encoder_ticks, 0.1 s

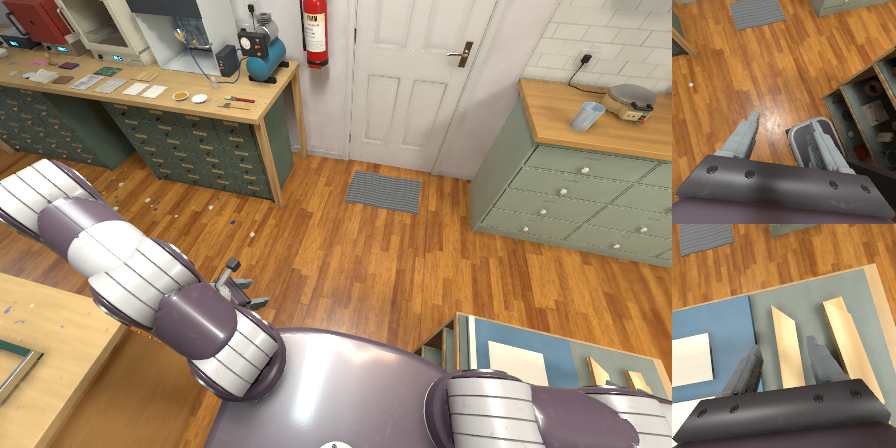R joints 82 87 -3 55 44 45 67, 244 -715 96, 50 -2 -87, -4 -100 0, 62. L joints 70 43 12 148 -67 -37 140, 234 300 213, 50 -28 -82, -50 -87 -1, 66. Torso joints 877. Base. Camera 12 16 924, 57 14 -81, 23 -97 0
2982,3040,2010,2671,2552,2556,2812,62,2845,2533,2189,3729,1280,1622,3646,66,877,0,0,2048

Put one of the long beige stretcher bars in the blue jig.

2986,3098,2004,2614,2550,2558,2816,62,2845,2533,2189,3729,1280,1622,3646,66,877,0,0,2048
